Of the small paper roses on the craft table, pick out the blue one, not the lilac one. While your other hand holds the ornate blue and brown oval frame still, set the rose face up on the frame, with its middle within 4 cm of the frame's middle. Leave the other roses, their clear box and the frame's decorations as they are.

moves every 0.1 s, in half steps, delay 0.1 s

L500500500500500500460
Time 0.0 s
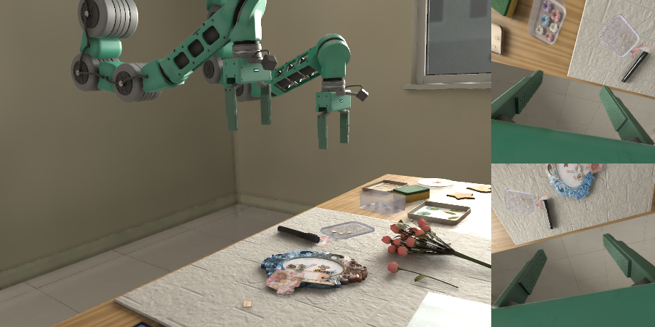C511 R501533510500600500435500424104e429505560 L559556571500600500435500424104e502514644

L506504501500502500460
L515512500502504501460
L528522501504514502500
L539530502505524502500
L547534503507534503460
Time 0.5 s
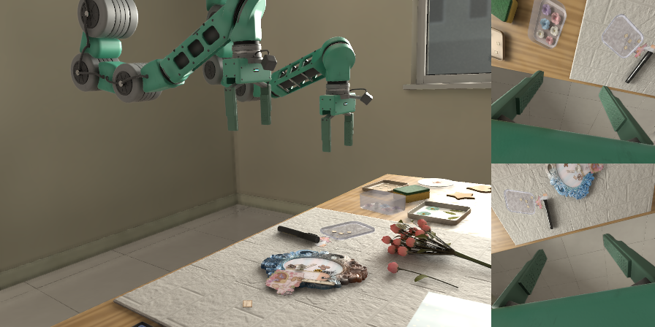C511 R501533510500600500435500424104e429505560 L562559572499600502430501428098e503514642

L550536505510536502460
L549536502510538502460
L547536503508538501460
L549536504507538503465
L549538504507536503500
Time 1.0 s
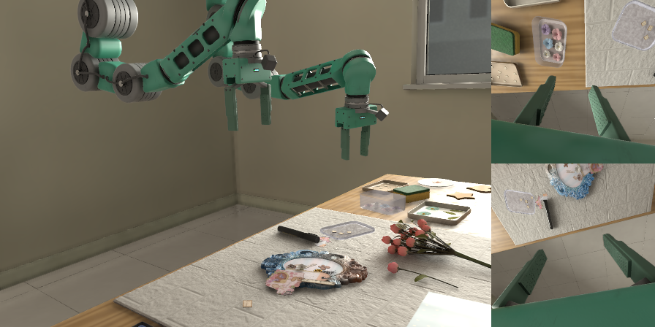C511 R501533510500600500435500424104e429505560 L574567572498600510411503454054e511512636

L549538504510536502500
L546540505510538502500
L546540505508538501500
L545542507508538501500
L543542506508538501500
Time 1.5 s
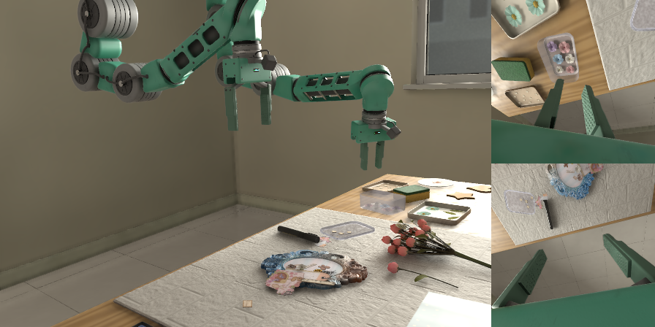C511 R501533510500600500435500424104e429505560 L586577573500598518401503484032e519509630

L541544507509538504500
L538548508509536504500
L535552511508534501500
L524548511506524501500e518496488
L514540508502514501500e511498494
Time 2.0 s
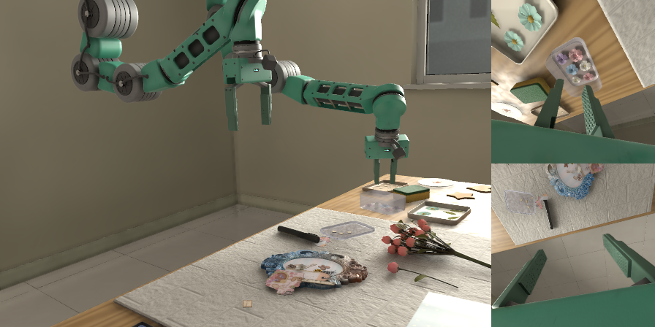C511 R501533510500600500435500424104e429505560 L596589575504597525401500515032e526507624

L507524503
hold
L499504502
hold
hold
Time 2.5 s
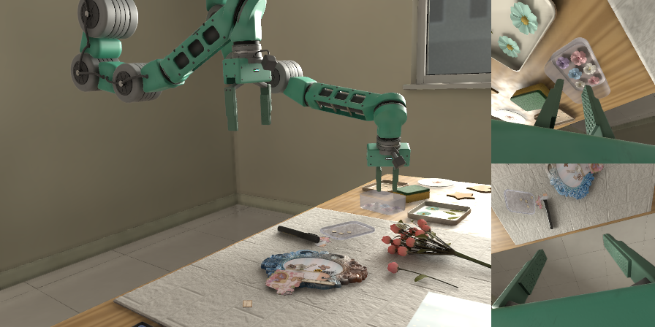C511 R501533510500600500435500424104e429505560 L597594576504597525402500519032e528507623

L499508502503500499500
L498520505
L495536511505502498500
L497546516505504498500
L501542513
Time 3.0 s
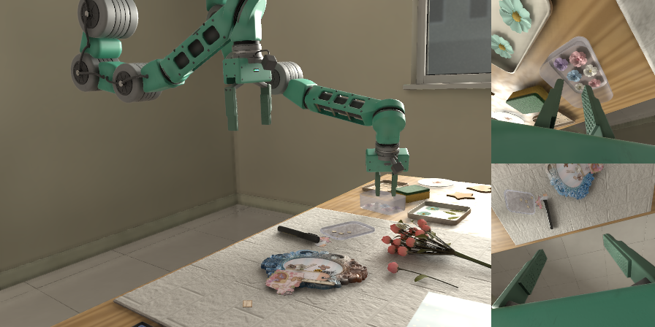C511 R501533510500600500435500424104e429505560 L596598578505596528402500519032e528508623

L502532510
L502520505500500500500
L500516504
L502514501e503508499
L500512500
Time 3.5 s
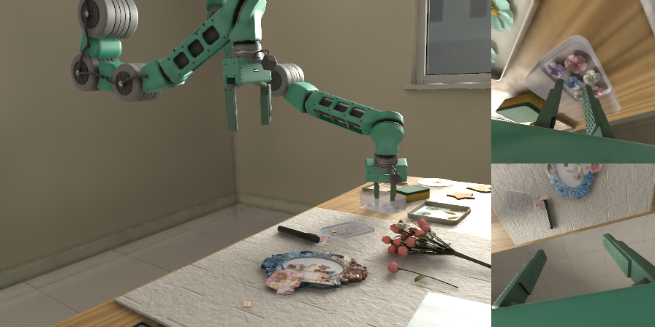C511 R501533510500600500435500424104e429505560 L597605580506596529402500520032e529510622

L500508500
hold
hold
hold
hold
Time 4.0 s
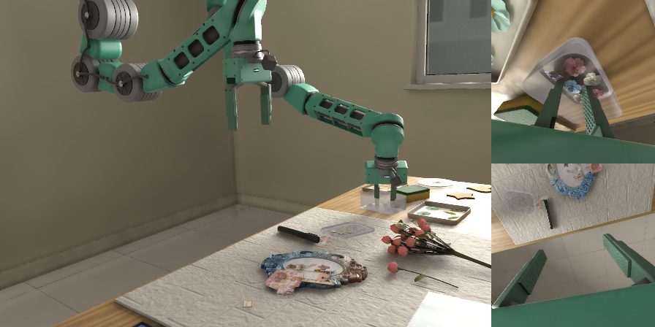C511 R501533510500600500435500424104e429505560 L597606580506596529402500520032e529511622

hold
hold
hold
hold
hold
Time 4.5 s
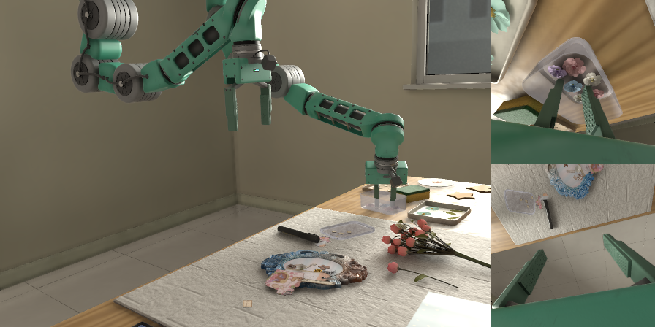C511 R501533510500600500435500424104e429505560 L597606580506596529402500520032e529511622

hold
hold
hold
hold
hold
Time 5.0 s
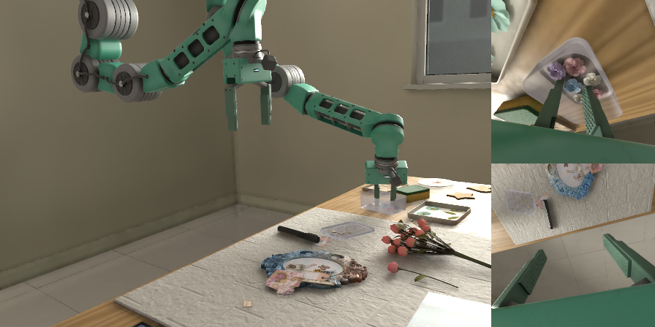C511 R501533510500600500435500424104e429505560 L597606580506596529402500520032e529511622

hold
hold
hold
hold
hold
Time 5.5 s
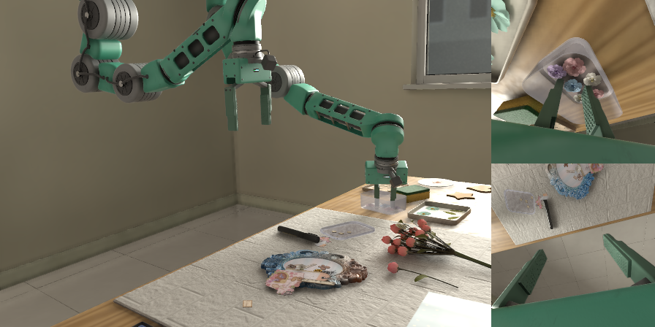C511 R501533510500600500435500424104e429505560 L597606580506596529402500520032e529511622

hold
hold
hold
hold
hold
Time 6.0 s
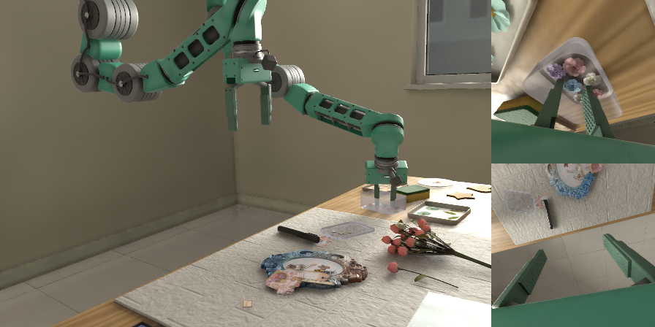C511 R501533510500600500435500424104e429505560 L597606580506596529402500520032e529511622

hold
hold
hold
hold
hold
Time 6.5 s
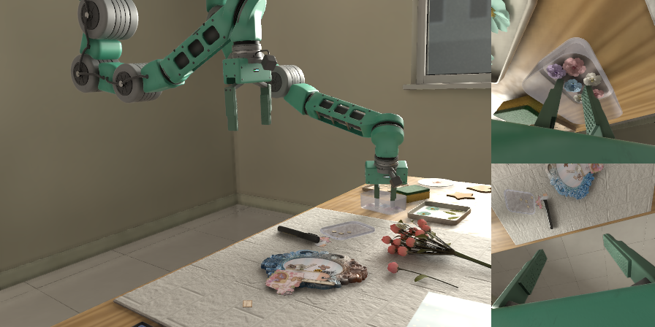C511 R501533510500600500435500424104e429505560 L597606580506596529402500520032e529511622

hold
L500502500500500500494
hold
L500502500500500500494
hold
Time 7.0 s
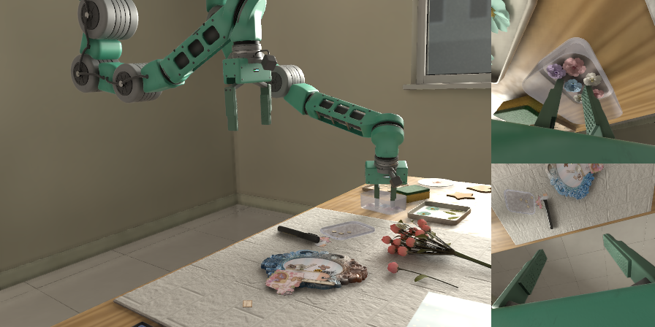C511 R501533510500600500435500424104e429505560 L597606580506596529402500520031e529511622

hold
hold
L500498500
L500490500
L500478500
